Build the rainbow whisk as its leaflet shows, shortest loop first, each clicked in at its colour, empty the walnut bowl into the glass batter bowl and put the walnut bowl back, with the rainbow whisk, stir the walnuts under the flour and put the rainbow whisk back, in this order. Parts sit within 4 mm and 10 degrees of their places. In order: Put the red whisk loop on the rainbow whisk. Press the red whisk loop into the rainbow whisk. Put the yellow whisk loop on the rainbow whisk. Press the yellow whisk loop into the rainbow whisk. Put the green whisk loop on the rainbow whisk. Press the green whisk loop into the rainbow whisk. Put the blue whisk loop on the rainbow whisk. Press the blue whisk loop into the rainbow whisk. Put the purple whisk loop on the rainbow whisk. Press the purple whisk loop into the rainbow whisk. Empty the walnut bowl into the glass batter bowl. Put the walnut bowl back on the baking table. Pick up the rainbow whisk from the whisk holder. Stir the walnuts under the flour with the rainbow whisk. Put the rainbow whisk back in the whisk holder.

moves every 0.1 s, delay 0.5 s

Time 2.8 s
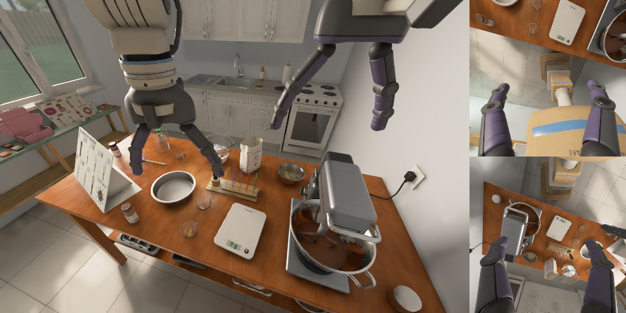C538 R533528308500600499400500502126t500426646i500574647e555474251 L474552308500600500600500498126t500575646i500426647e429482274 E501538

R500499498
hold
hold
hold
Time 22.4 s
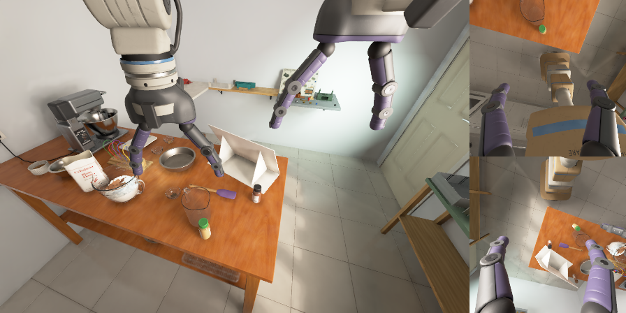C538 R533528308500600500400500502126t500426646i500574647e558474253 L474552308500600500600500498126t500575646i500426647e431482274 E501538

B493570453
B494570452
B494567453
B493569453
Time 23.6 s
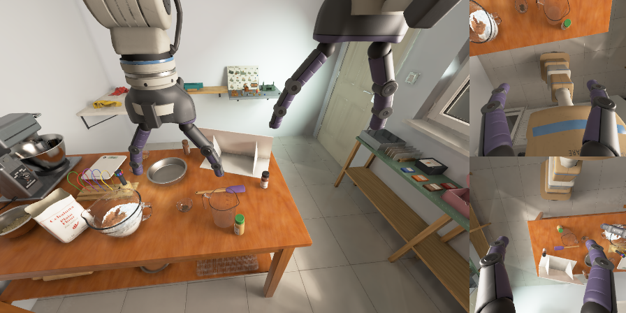C538 R533528308500600500400500502126t500426646i500574647e558474254 L474552308500600500600500498126t500575646i500426647e431482274 E501538

B494561459
B494559460
B494556461
B494556462
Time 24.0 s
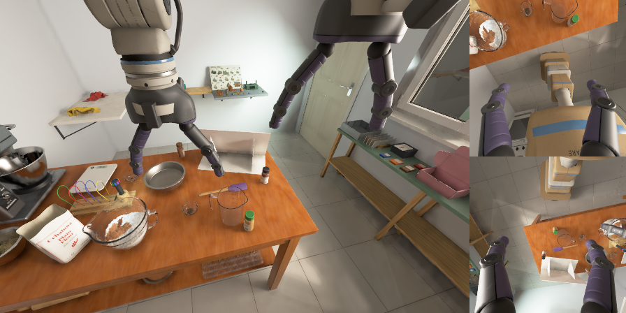C538 R533528308500600500400500502126t500426646i500574647e558474253 L474552308500600500600500498126t500575646i500426647e431483274 E501538

B494554463
B495550465
B495548467
B495548467
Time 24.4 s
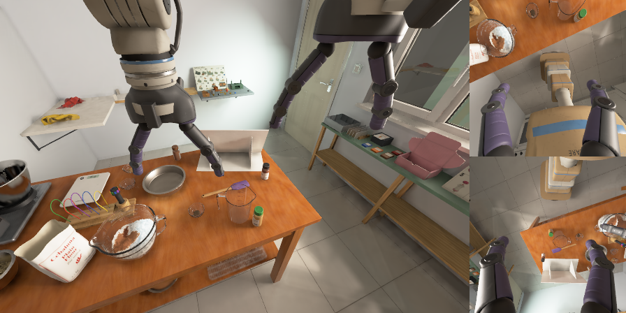C538 R533528308500600500400500502126t500426646i500574647e558474253 L474552308500600500600500498126t500575646i500426647e432482274 E501538

B495544470
B495543470
B495540473
B496539474
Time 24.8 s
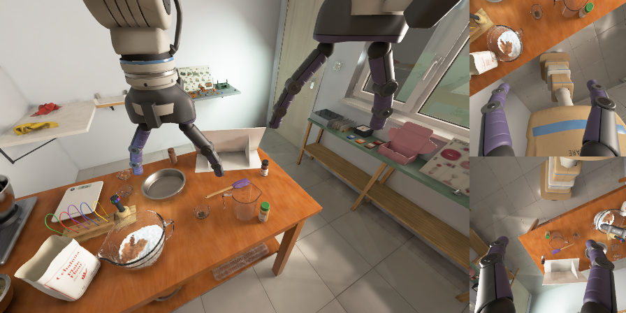C538 R533528308500600500400500502126t500426646i500574647e558474253 L474552308500600500600500498126t500575646i500426647e431482274 E501538

B496535476
B496533477
B496530479
B497526482
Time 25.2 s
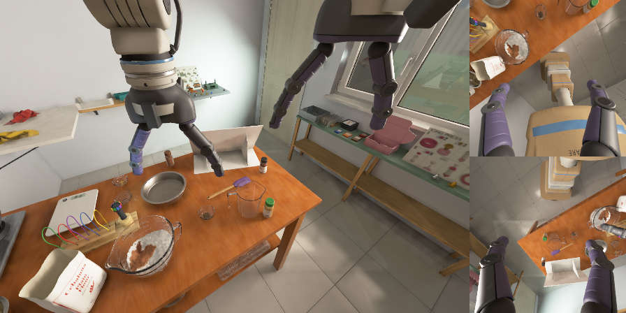C538 R533528308500600500400500502126t500426646i500574647e557474253 L474552308500600500600500498126t500575646i500426647e431482274 E501538

B497524484
B497521486
B498519487
B498516489
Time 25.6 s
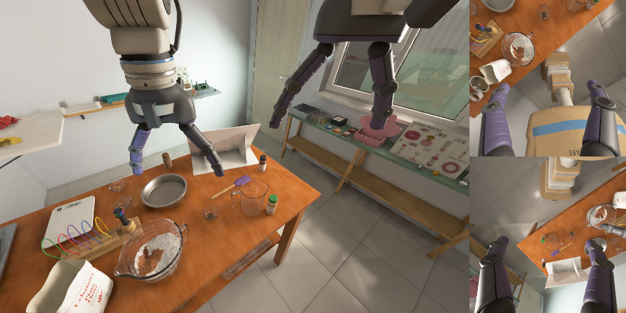C538 R533528308500600500400500502126t500426646i500574647e557474252 L474552308500600500600500498126t500575646i500426647e430482274 E501538

B498512491
B499509493
B499506496
B499504498
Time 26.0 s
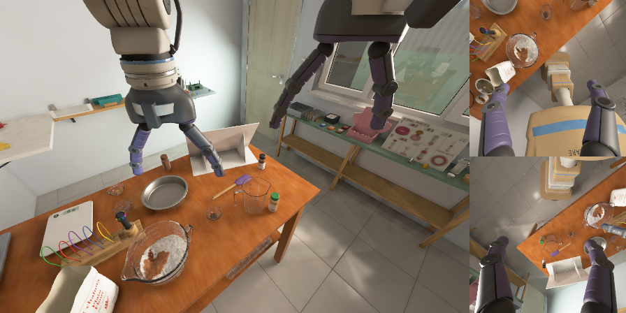C538 R533528308500600500400500502126t500426646i500574647e556474252 L474552308500600500600500498126t500575646i500426647e430482274 E501538

hold
hold
hold
L492504499500495500500t500495500i500506500e492501501
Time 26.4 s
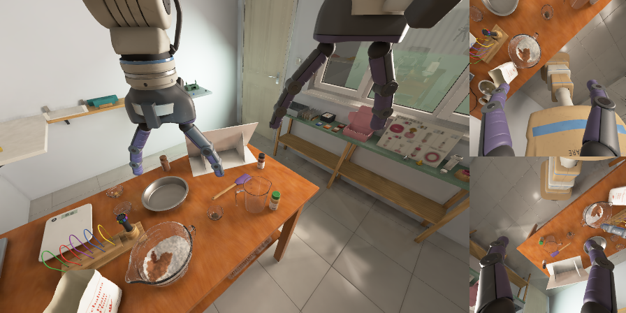C538 R533528308500600500400500502126t500426646i500574647e556474252 L474552308500600500600500498126t500575646i500426647e429482274 E501538

L482511499500490500500t500488500i500512500e481502501
L470518500500483500500t500488500i500511500e470503500
L460524500500478500500t500490500i500511500e462508503
L455527501501475499500t500493500i500511500e457514506
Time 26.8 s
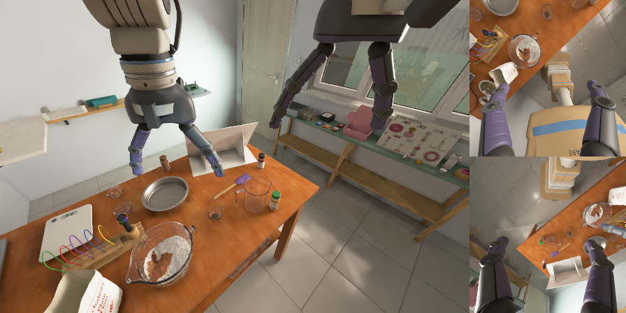C538 R533528308500600500400500502126t500426646i500574647e555474252 L474552308500600500600500498126t500575646i500426647e429482274 E501538

L454528501501474499500t500495500i500511500
L454528501500474500500t500495500i500511500
L455528501500474500500t500494500i500504500
L455528501500474500500t500493500i500504500
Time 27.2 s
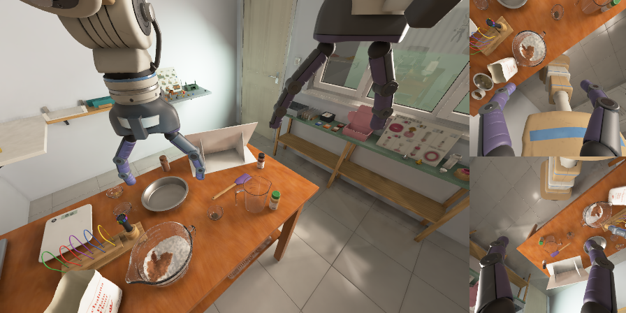C538 R533528308500600500400500502126t500426646i500574647e555474252 L465558308500600500599500516108t500562646i500438647e421483274 E501538

L456527500500474500500t500492500i500503500
L455528500500474501500t500496500i500513499
L455528501500474501500t500500499i500502500e471522492
L455528501500474500500t500499500e472522490
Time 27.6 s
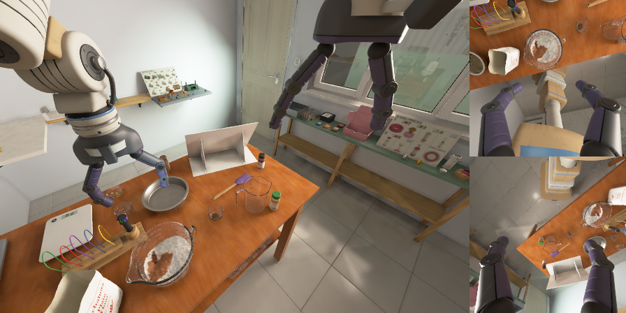C538 R533528308500600500400500502126t500426646i500574647e556474252 L445571309501600500586499551087t500555646i500451647e403490276 E501538

L456527501501474500500
L455528501501474500500
L455528501500474501500t500499500
L455528502500474501500
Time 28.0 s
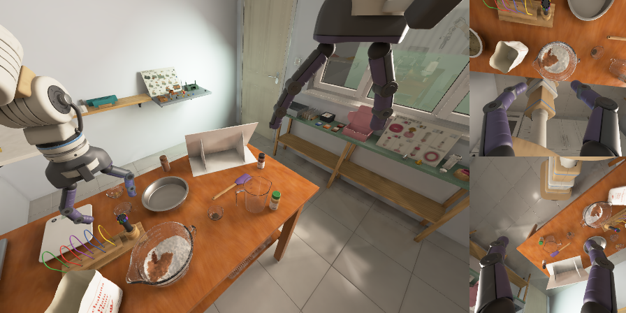C538 R533528308500600500400500502126t500426646i500574647e556474252 L426583310502600500561499579072t500547646i500458647e388500274 E501538

L456528502501474500500
L456528502501474500500
L456527501500474500500
L455527502500473500500
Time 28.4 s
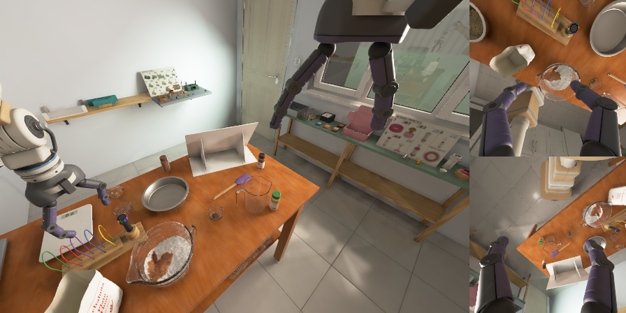C538 R533528308500600500400500502126t500426646i500574647e556474252 L407595311503600501527498596075t500546646i500455647e376510269 E501538

L455527502501474500500
L454528502501474501500e494525498
L457527502500475501500e496525501
L463529502500478500500e499522505
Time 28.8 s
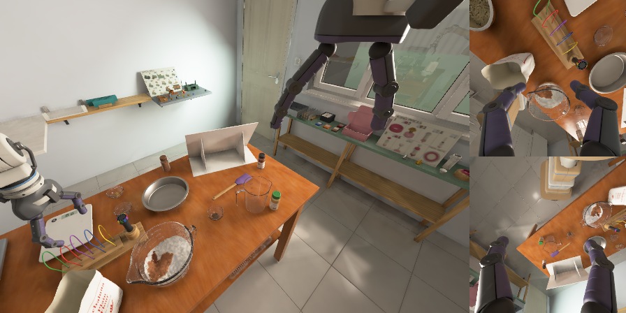C538 R533528308500600500400500502126t500426646i500574647e556474252 L388608312503600501490499599074t500546646i500455647e368521264 E501538

L471530502501482500500e501520507
L483526501501490501500e501517507
L494520501501496501500e503514507
L500510501
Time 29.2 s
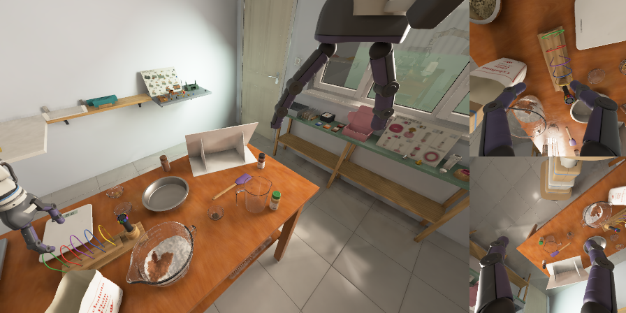C538 R533528308500600500400500502126t500426646i500574647e556474252 L369620313503600502454500589074t500546646i500455647e365530261 E501538

hold
L502498499501500500500
hold
L501500499
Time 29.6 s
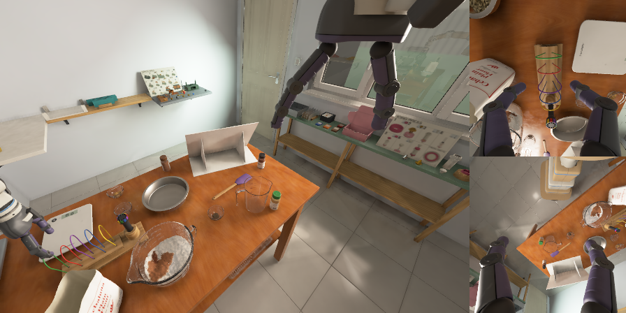C538 R533528308500600500400500502126t500426646i500574647e557474252 L358633313503600501436501577074t500546646i500455647e365539263 E501538

L501505499
L502513499
L502520499501500500500
L501525499
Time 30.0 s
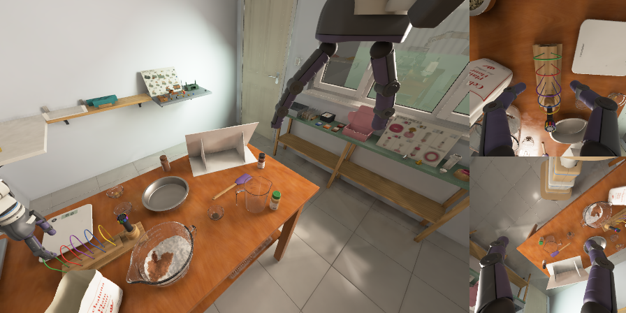C538 R533528308500600500400500502126t500426646i500574647e556474252 L358635314503600502435500576074t500546646i500455647e365540264 E501538

L501525498
L501522498
L501517499
L502513499
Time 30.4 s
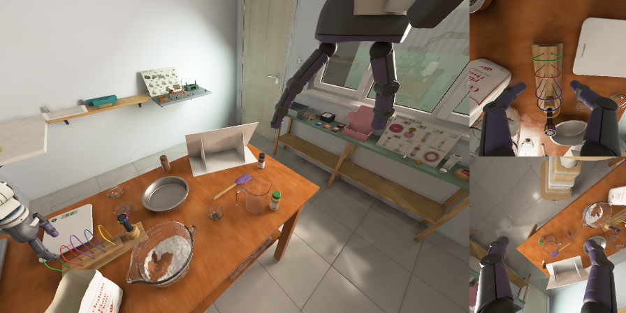C538 R533528308500600500400500502126t500426646i500574647e556474252 L358639314503600502435500576074t500546646i500455647e365542265 E501538

L501507498
hold
L501498499
hold
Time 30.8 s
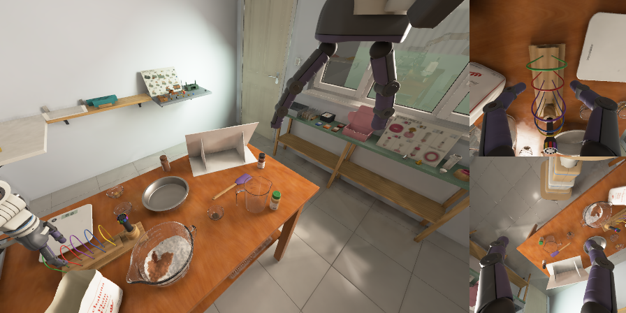C538 R533528308500600500400500502126t500426646i500574647e556474252 L358649314504600503436500576074t500546646i500455647e367547267 E501538

hold
L501497498
Lt500495500i500506500
L501497498t500489500i500512500
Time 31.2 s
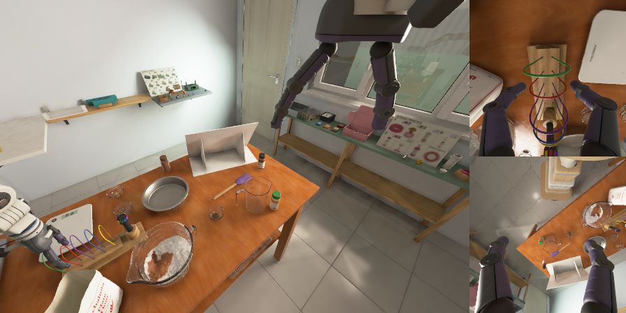C538 R533528308500600500400500502126t500426646i500574647e556474252 L358653314503600503435500576074t500546646i500455647e368549268 E501538

Lt500489500
Lt500498499i500504499
Lt500499499i500503499
hold
Lt500497500i500503500
hold
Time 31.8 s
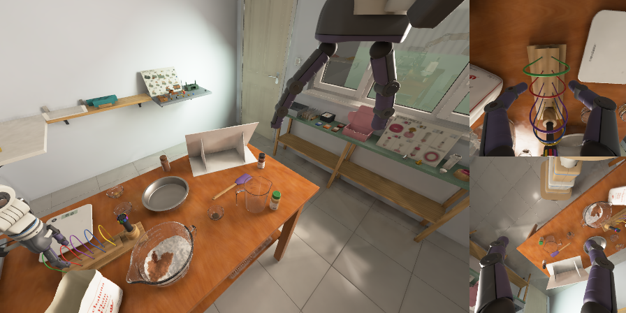C538 R533528308500600500400500502126t500426646i500574647e556474252 L358652314503600503435500576064t500541646i500460647e368549268 E501538

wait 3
L502496498
L503496497
hold
hold
L501496499
L501490499
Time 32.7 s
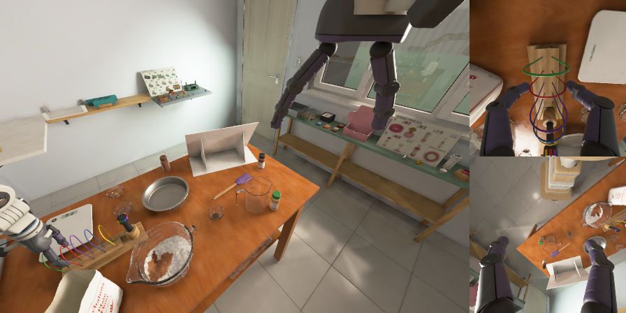C538 R533528308500600500400500502126t500426646i500574647e556474252 L358652314503600503435500576060t500538646i500462647e368549268 E501538

L501483498
L501475498
L501468499
L502457500499500501500
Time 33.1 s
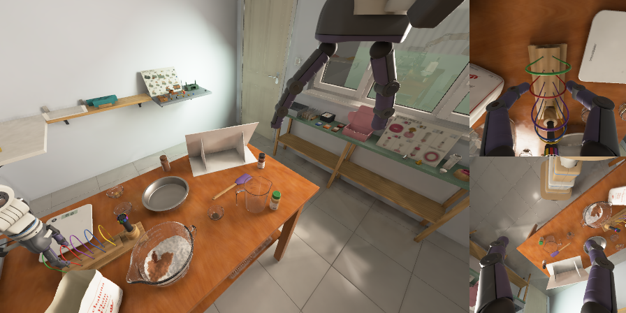C538 R533528308500600500400500502126t500426646i500574647e556474252 L358652313503600503436500576060t500538646i500462647e367548268 E501538

L503447500
L503442500498500501500
L503441501498501500500e503477503
L506447503498505500500e507475509
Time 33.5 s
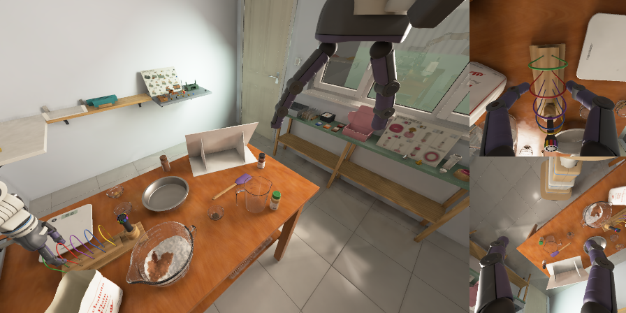C538 R533528308500600500400500502126t500426646i500574647e556474252 L358646313503600503435499576060t500538646i500462647e366545265 E501538

L511456506498511501500e511474515
L518471513498522501500e515478521
L524487518499531501500e517484525
L528496521499536500500e519490527
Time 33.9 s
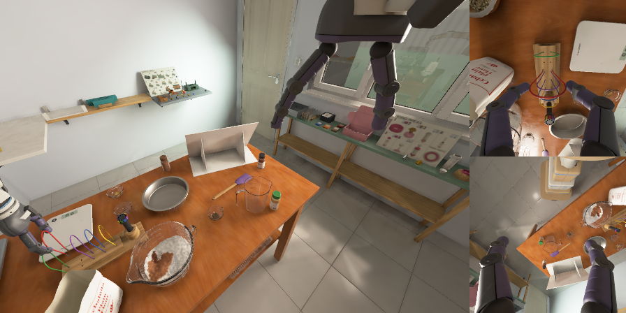C538 R533528308500600500400500502126t500426646i500574647e556474252 L359626314502600503435499576060t500538646i500462647e364538262 E501538

L529498521500537500500e520492527
L528498521500537500500
L528498520500537500500
L528499521500537500500
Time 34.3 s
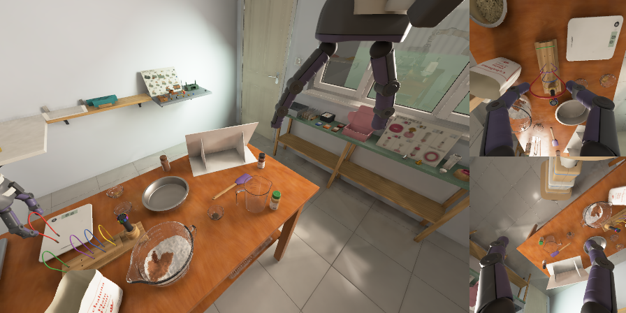C538 R533528308500600500400500502126t500426646i500574647e556474252 L362608317502600501449500586060t500538646i500462647e367528265 E501538

L528501521501536499500
L525504518501531499500
L522509516501527500500
L519514514501523500500
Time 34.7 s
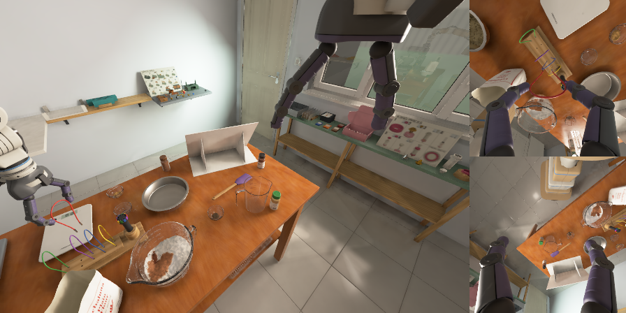C538 R533528308500600500400500502126t500426646i500574647e556474251 L373608326501600499499501600060t500538646i500462647e374524275 E501538

L517516511500519500500
L515515509500516500500
L512512507501513500500
L508507504501508500500
